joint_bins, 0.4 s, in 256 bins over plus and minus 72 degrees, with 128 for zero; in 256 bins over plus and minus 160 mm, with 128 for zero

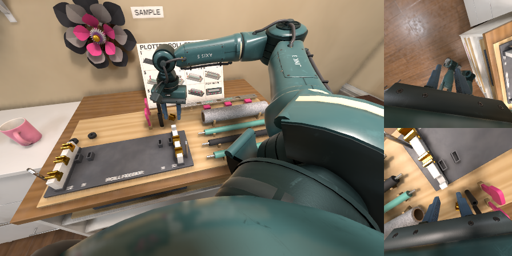R joints 113 61 -115 109 -81 82 94, 429 -294 950, 0 0 -100, 75 66 0, 39. L joints 103 79 -79 124 -74 108 68, 331 331 1051, 0 0 -100, 34 -94 0, 32. Torso joints 364. Base. Head -45 45. Camera 87 -58 1294, 50 -50 -71, -71 -71 0

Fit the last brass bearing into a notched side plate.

116 119 127 97 128 121 130 91 131 128 125 128 128 127 128 75 129 128 128 128 128 128
